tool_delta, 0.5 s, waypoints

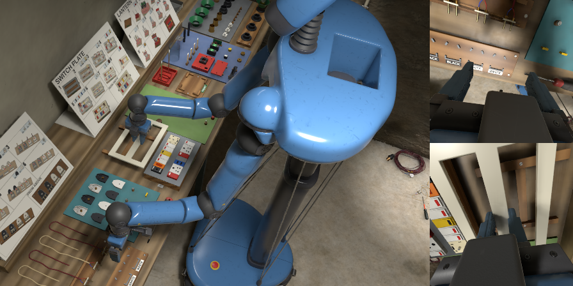R -158 1424 1091, -1 100 1, -94 -1 35, 25. L -159 1382 599, 0 100 0, 28 0 96, 94. Base. Camera 1508, 9 79 61, 99 -11 0

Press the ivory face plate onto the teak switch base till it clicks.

R500381500501500500491 L500500500500500500500 B500500500
